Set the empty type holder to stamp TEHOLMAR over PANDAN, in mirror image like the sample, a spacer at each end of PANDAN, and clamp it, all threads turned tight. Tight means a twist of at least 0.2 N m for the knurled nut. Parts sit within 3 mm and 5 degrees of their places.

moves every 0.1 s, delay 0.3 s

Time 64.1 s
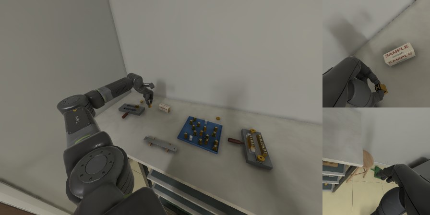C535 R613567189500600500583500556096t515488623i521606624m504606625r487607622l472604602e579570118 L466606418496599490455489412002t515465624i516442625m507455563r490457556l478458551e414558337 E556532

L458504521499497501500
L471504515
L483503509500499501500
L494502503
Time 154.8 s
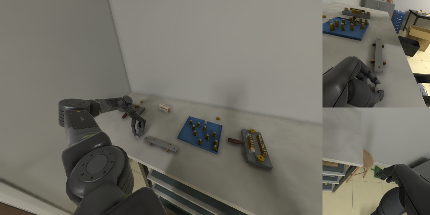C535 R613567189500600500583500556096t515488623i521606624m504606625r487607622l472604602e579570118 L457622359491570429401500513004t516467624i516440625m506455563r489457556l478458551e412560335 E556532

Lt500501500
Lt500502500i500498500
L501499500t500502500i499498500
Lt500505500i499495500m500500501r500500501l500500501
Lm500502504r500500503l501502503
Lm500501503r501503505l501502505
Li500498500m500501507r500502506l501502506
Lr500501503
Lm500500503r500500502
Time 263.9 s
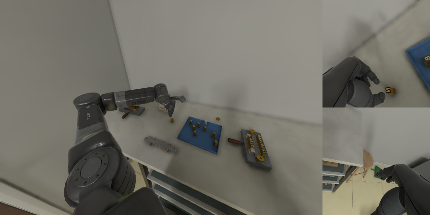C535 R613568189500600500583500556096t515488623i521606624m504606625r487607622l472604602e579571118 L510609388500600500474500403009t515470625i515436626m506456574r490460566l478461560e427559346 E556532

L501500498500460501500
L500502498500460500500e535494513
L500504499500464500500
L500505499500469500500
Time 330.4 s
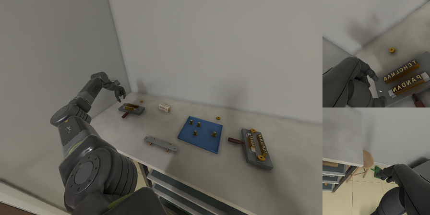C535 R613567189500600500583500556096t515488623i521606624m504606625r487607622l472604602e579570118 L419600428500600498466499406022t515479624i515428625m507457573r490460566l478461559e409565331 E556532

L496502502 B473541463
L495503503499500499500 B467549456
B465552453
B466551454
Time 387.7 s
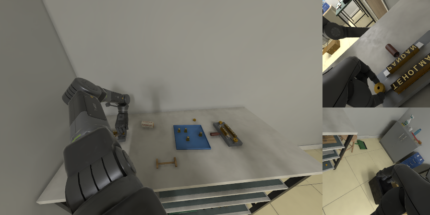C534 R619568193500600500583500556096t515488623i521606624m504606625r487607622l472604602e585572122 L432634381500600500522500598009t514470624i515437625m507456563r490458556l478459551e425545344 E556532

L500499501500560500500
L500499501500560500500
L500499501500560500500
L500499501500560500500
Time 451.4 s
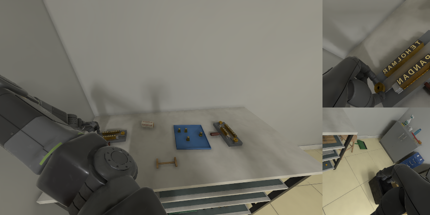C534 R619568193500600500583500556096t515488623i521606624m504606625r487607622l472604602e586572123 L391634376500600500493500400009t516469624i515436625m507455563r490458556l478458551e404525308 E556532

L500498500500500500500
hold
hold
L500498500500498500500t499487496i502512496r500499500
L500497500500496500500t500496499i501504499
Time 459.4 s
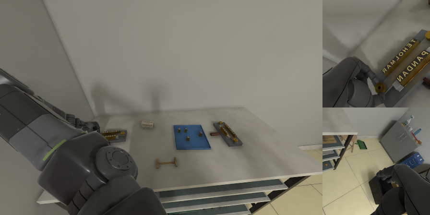C534 R619568193500600500583500556096t515488623i521606624m504606625r487607622l472604602e586572123 L391634376500600500494500400011t516471624i515435625m507455563r490457557l478458551e404525307 E556532

L502498499500454500500t500503500i500499500m500500506r500502506l501502505
L501499500500451501500i500499500m500500506r500501504l500501504
L501499501499446501500m500500502l500500504
L501500501499444501500m500500502r500500502l500501504e504517530
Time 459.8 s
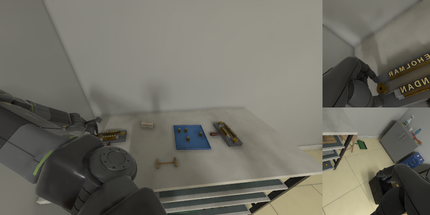C534 R619568193500600500583500556096t515488623i521606624m504606625r487607622l472604602e586572123 L391633376501600500540500408015t515474624i515432625m507456566r490457558l478459552e396533296 E556532

L501500501499443500500m500500502
L501500500499443500500r500500502l501501503e510518539
L501499500499443500500m500500502r500500502
L501499500499443501500m500500502e513521537
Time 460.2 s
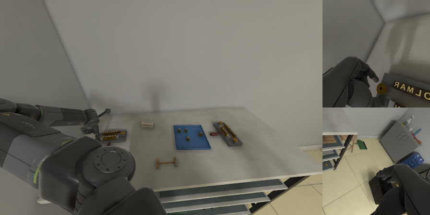C534 R619568193500600500583500556096t515488623i521606624m504606625r487607622l472604602e586572123 L391632376501600501591500458017t515475624i515430625m507456570r490459563l478461558e397540305 E556532

L501500501499443501500r500501501
L502500501499443500500m500500502r500501501
L501499501499443500500e516521529
L501499500499447500500
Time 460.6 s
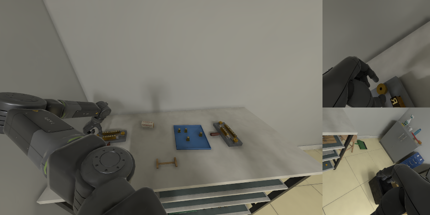C534 R619568193500600500583500556096t515488623i521606624m504606625r487607622l472604602e586572123 L391633376501600501594499534017t515475624i515430625m507456572r490459565l479461560e402547319 E556532

L501500500500453500500
L501502500500463500500
L501503500500473500500
L502503500500485500500
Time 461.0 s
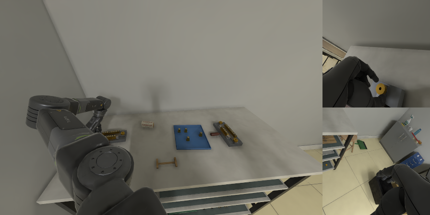C534 R619568193500600500583500556096t515488623i521606624m504606625r487607622l472604602e586572123 L391633376501600500545500589017t515475624i515430625m507456574r490460566l479461560e408554329 E556532

L501502500500493501500
L501500500
hold
hold
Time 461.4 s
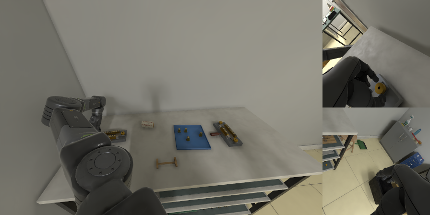C534 R619568193501600500583500556096t515488623i521606624m504606625r487607622l472604602e586572123 L391634376500600500513500599017t515475624i515430625m507456574r490460566l479461560e411557332 E556532

hold
L501499499
hold
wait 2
Lt500496500i500504500
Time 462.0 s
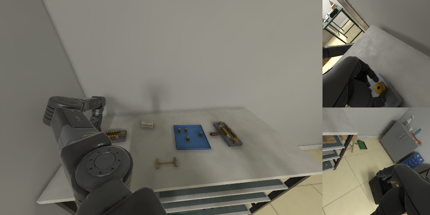C534 R619568193501600500583500556096t515488623i521606624m504606625r487607622l472604602e586572123 L391635376500600500513500599017t515475624i515430625m507456574r490460566l479461560e411557332 E556532

hold
Li500504500
L501499500500501500500t500497500i500505500
L501499500500503500500
L502499500500504500500t500502500i500501500
L502499500500506500500t501490497i502512496m500500499r500500499l500500499
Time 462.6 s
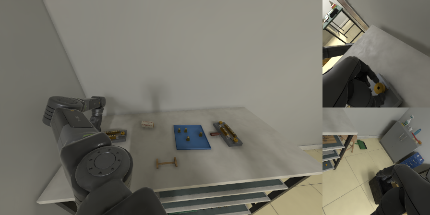C534 R619568193501600500583500556096t515488623i521606624m504606625r487607622l472604602e586572123 L391635376500600500513500599012t515472624i515434625m507456574r490460566l479461560e411557332 E556532

L502499500500507500500t502477492i504523491m500500497r500500497l500500497
L501499500500506500500t503468487i506531485l501500497
Lt503470488m500500497r500500497
L501498500i506531486m500500497r500500497l501499497
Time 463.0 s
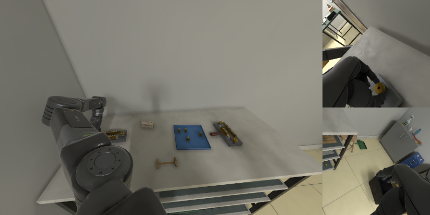C534 R619568193501600500583500556096t515488623i521606624m504606625r487607622l472604602e586572123 L391635376500600500519500598010t516471624i515437625m507456574r490460565l479461559e410556332 E556532

Lt503470487m500500497
Lm500500497r500500497l500500498
L501498500500501500500m500500497r500499497l500500498
L501498500500504500500
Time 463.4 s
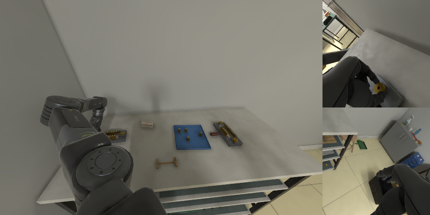C534 R619568193500600500583500556096t515488623i521606624m504606625r487607622l472604602e586572123 L391635376500600500523500597008t516469624i515438625m507456569r490460561l479460555e410556331 E556532

L501499500500509500500m500500497r500499498l500499498e496500495
L501499500500514500500
L501498500500518500500m500500497r499499498
L501498499500519501500
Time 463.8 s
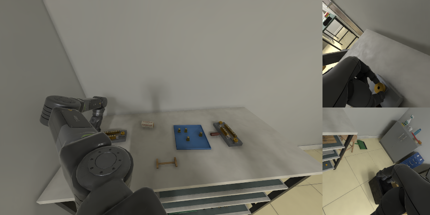C534 R619568193501600500583500556096t515488623i521606624m504606625r487607622l472604602e586572123 L391635376501600500526500597008t516469623i515437625m507456566r490459558l479460553e409556331 E556532

L501499499500520501500m499499498l500499499
L501498500500520500500
L501498500500519500500
L501499500501519500500e493495490
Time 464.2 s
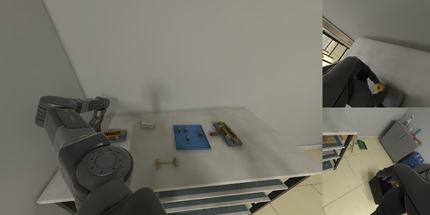C534 R619568193501600500583500556096t515488623i521606624m504606625r487607622l472604602e586572123 L391635376500600500548500588008t516469623i515437625m507456563r490458556l479459552e407553328 E556532

L501499499501520500500
L501498499500520500500
L501498500500519500500
L501499500500519500500
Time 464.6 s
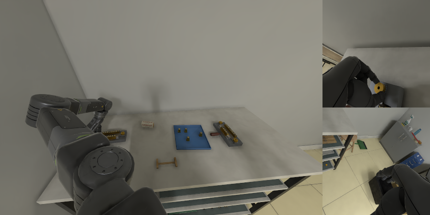C534 R619568193500600500583500556096t515488623i521606624m504606625r487607622l472604602e586572123 L391635376500600500570500572008t516469623i515437625m506455562r490458556l478459551e405551324 E556532

L501498500500519500500e493496488
L501498500500520500500
L501499500500519500500
L501498499500520500500
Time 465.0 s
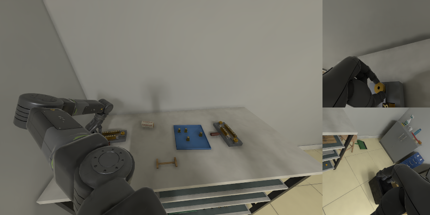C534 R619568193500600500583500556096t515488623i521606624m504606625r487607622l472604602e586572123 L391635376500600500586500551008t516469624i515438625m506455562r490458556l478459551e403548321 E556532

L501498499500519500500
L501499500500519500500
L501499500500519500500
L501498499500520500500e494494485
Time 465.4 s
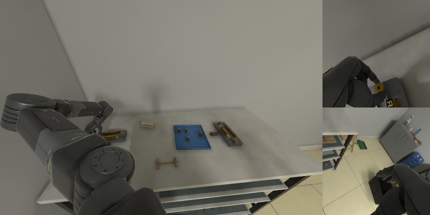C534 R619568193501600500583500556096t515488623i521606624m504606625r487607622l472604602e586572123 L391635376500600500597500526008t517469624i515438625m506455562r490458556l478459551e401545316 E556532

L501498499501520500500t501470487r500499500
L501499500501519500500
L501498500500519500500
L501498499500519500500
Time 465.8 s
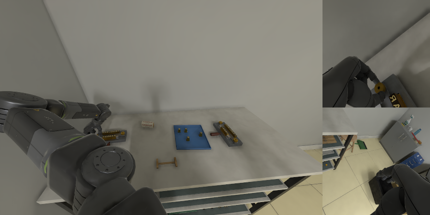C534 R619568193500600500583500556096t515488623i521606624m504606625r487607622l472604602e586572123 L391635376500600500600500499008t517469624i515438625m506455562r490458556l478459551e399543311 E556532

L501499499500519500500e495495485
L501498499500520500500
L501498500500520500500
L501498499500519500500
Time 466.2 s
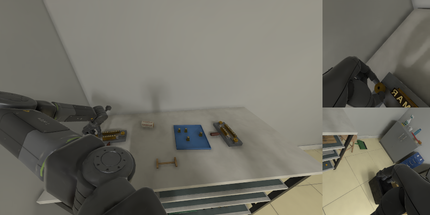C534 R619568193500600500583500556096t515488623i521606624m504606625r487607622l472604602e586572123 L391635376500600500596500473008t516469623i515437625m506455562r490457556l478459551e397540307 E556532

L501498499500515500500
hold
hold
hold
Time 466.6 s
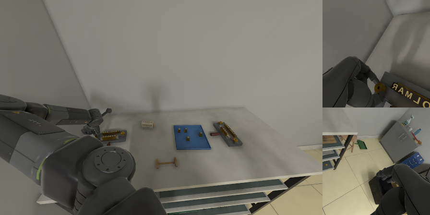C534 R619568193501600500583500556096t515488623i521606624m504606625r487607622l472604602e586572123 L391635376500600500586500449008t516469623i515437625m506455562r490457556l478459551e397538302 E556532

L501498499500503500500e498502495
L501499499500506500500
L501498499500511500500
L501498499500515500500
